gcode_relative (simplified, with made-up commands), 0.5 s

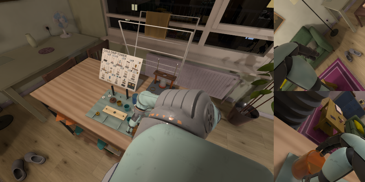R 175 -331 75, 0 0 -100, 26 97 0, 53, tips 13 6 105, 20 72 105, 6 71 105. L 461 319 527, 0 0 -100, -100 0 0, 81, tips 13 10 103, 18 -89 104, 3 -90 105. Base. Head -63 46. Camera 30 -72 698, 31 -62 -72, -89 -46 0

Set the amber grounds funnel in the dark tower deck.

T1 G91 G1 X0.0 Y0.0 Z0.0 A0.0 B0.0 C0.0 S43.0
T1 M100 (thumb) 0.1 -0.3 0.0
T1 M100 (index) 0.0 -7.4 0.0
T1 M100 (middle) 0.0 -2.0 -0.9
